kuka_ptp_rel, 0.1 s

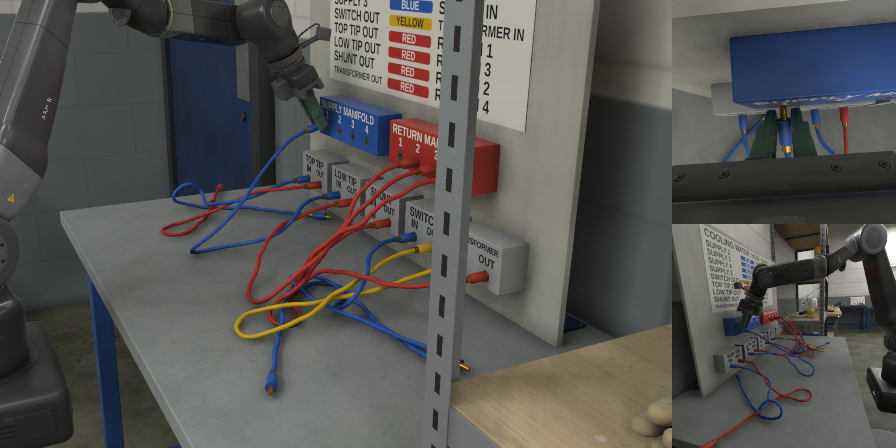R joints -26 38 61 -15 56 32, 710 202 215, 48 0 -88, 0 -100 0, 14. Torso joints 366. Base. Camera 60 -1128 498, 44 84 -31, 89 -46 1

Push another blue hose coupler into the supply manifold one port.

PTP_REL {A1 -0.10, A2 -0.20, A3 0.30, A4 -0.07, A5 -0.07, A6 0.14}
GRIP(0.3)
SET_base({forward 0.5, left 0.0, turn_left -0.03})
